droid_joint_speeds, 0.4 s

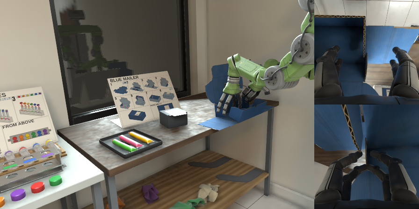R joints 3 -27 62 60 18 -69 -70, 588 -226 75, 59 -4 -80, 7 100 0, 17, tips 19 -17 146, 18 16 147, -18 4 143, -18 -5 143. L joints -23 9 30 66 38 -120 -27, 543 18 71, 14 0 -99, 1 100 0, 126, tips 18 70 147, 18 -72 147, -18 -72 147, -18 72 147. Torso joints 728. Base. Camera -193 1085 426, 77 -59 -24, -62 -78 -7

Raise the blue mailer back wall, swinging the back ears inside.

[0.00, 0.00, 0.00, 0.00, 0.00, 0.00, 0.00, 0.87, 0.000, 0.000, 0.000, 0.000, 0.000, 0.000, 0.000, -0.008, -0.002, 0.000, 0.004, 0.001, 0.00, 0.01, 0.00, -0.01, 0.00, 0.00, 0.00, 0.60, 0.000, -0.118, 0.010, 0.000, 0.065, 0.011, 0.000, 0.061, 0.011, 0.000, -0.058, 0.011, 0.000, 0.000, 0.000, 0.000]
